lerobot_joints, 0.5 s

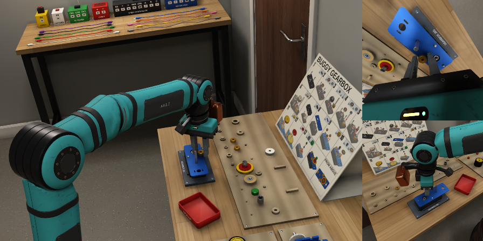R joints 13 4 103 0 73 -9, 672 -137 65, 0 0 -100, 7 100 0, 26. Camera -428 -597 928, 77 36 -53, 37 -93 -10
{"j1.pos": 12.7, "j2.pos": 4.0, "j3.pos": 103.1, "j4.pos": 0.2, "j5.pos": 73.0, "j6.pos": -8.8, "grip.pos": 23}

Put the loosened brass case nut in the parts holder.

{"j1.pos": 12.6, "j2.pos": 3.9, "j3.pos": 103.2, "j4.pos": 0.1, "j5.pos": 72.7, "j6.pos": 58.5, "grip.pos": 23}
